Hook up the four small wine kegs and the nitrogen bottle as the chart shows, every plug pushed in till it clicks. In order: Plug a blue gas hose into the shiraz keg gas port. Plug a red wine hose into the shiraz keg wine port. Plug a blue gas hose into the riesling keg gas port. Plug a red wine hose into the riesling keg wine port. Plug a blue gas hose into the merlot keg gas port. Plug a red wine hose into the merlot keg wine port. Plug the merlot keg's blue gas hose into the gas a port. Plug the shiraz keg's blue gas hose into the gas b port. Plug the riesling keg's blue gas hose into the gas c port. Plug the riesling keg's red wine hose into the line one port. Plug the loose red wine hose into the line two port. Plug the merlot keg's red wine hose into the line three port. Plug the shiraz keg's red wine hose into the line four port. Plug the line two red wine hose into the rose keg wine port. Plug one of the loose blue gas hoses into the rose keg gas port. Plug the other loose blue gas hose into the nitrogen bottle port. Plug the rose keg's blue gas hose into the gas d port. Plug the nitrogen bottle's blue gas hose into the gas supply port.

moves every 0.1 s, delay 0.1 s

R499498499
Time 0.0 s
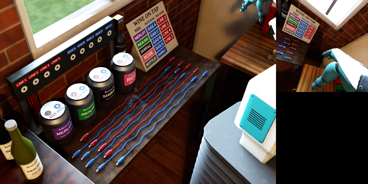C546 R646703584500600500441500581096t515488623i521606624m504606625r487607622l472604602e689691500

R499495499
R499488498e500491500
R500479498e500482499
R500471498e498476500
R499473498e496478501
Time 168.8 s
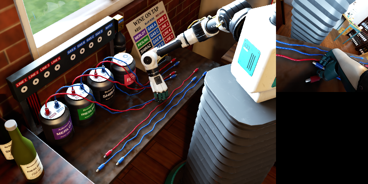C546 R535792525508600503542500409022t515528624i521565625m504565624r487566621l472568610e582706555

Rm500501501
hold
Rt500504500i500496500m500497501r500495500l500494500
R500502499
Rt500504500i500496500m500497501r500495500l501494500
Rt500504500i500496500m500496501r500495500l501494500
R499502501t500504500i500496500r500495500l500494500
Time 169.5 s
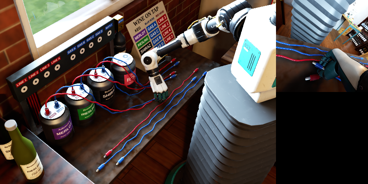C546 R535792525508600503542499409015t515532624i521561625m504562625r487560622l473560610e582706555

Rt500499500i500501500m500496501r500495500l500494500
Ri500501500m500496501r500495500l500495500
Rm500496501r500495500
Rm500495500r500496500
Rt500506499i500497499m500501500r500501500l500503499
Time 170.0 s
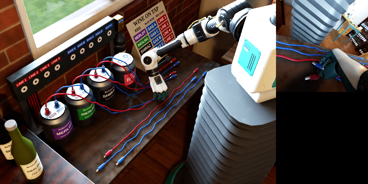C546 R535792525508600503542499409014t515531625i521562626m504558625r487553622l472553610e582706555

R500501501t501512497i500494498m500499499
R500497501t502521493i499490496m500497498l500503500
R500490500t503528489i499486495m500493498
R500480499
R500471499m501493497
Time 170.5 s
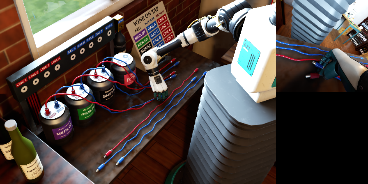C546 R535790525508600503542500409009t516536624i521561625m504558625r487555622l472557609e582704557

R500465499t503525489i499484494m501492496r500498500l500499500
R500466499i499483494l500498500
R500478498t502522491i499485495m500493497
Rt502523491i499484495m501492497
Rt501518494i499487496m501494498r501498499
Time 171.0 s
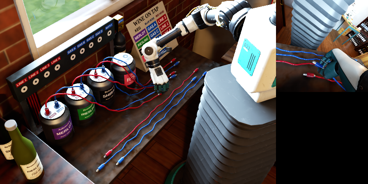C546 R535777525508600504542500409009t516536624i521561626m504558625r487555623l472555609e581693565

R500499499
Rt501519493m500493497r500497499
R498493498499497501500i500487496l500499500
R494484495498492502500
R488471490497487504500
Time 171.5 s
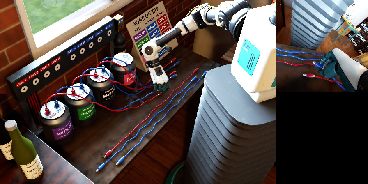C546 R534776525507600503544499410009t516536624i521561626m504558626r487554622l472554609e580692565

R482461485496484505500
R477454482495484506500
R475451481494484507500
R475451482495485507500t502521492i499486495m501493497
R474450482495485508500
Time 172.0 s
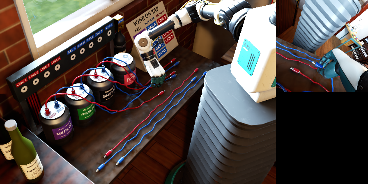C546 R524756517497600496567499425009t516536624i521561626m504558626r487554622l472554609e570684567

R473450483494485509500
R473450485494486510500
R473451487494486511500t501520493
R473452489495487512500
R473454492495487514500t502522492i499485495
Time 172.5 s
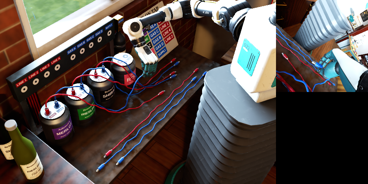C546 R510731510483597483583505444009t516535624i521561626m504558626r487554622l472554609e561680565

R473457495495487515500t501520492i499487495
R473462498495487515500
R474469500496487515500i499486495
R476477502497488515500
R476484504497488516500
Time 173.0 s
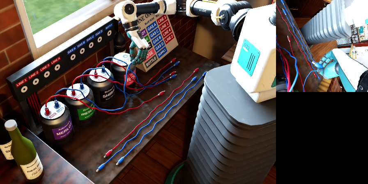C546 R496712508465588470590523463009t516535624i522560626m504558626r487554622l472554609e555677563

R476490506498488516500
R475493507498488516500
R474497509499488517500
R474500511499488516500
R473503512500488516500
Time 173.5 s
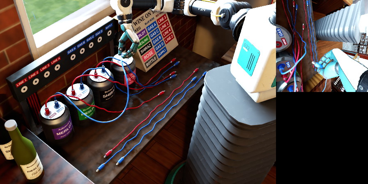C546 R483708512449575458586547481009t516535624i522560626m504558626r487554622l472554609e553676563

R472505510499488516500
R472507509500489517500
R472507509500489517500t501521492
R471508507501489517500t502523491i498485495m500492497
R470510505501489517500
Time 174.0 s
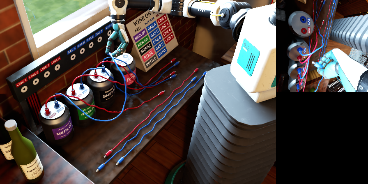C546 R468711517440559445572570497009t516535624i522560626m504558626r487554622l472554609e551680560

R470513501502489517500t502526489i498483494m500491496
R470514499503489517500t502528488i499482493m501491496
R470514497504490517500r501497499
R469515497505490517500
R469514497506491517500
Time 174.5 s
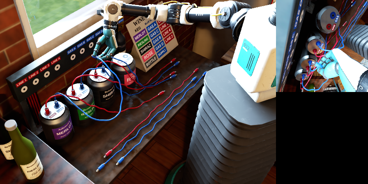C546 R450719517437542435545588513008t516536624i521560626m504557626r487554622l472554609e546688552

R468513497506492517500
R472510500506493515500
R478507502505495511500
R487502503504498507500
R495500501
